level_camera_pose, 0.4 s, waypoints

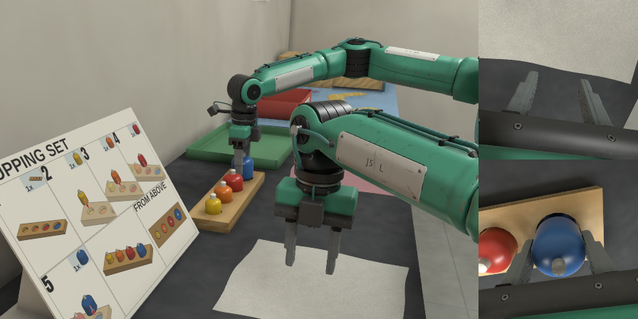R 20 421 1209, 0 100 1, 28 -1 96, 57. L 118 369 637, -1 100 1, 94 1 -33, 50. Base. Camera 478, 1 32 95, 100 -3 0
R505605552500600501528499596057 L530592409499600501594501467050 B500500500

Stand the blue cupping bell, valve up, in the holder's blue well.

R505609552500600501528499596052
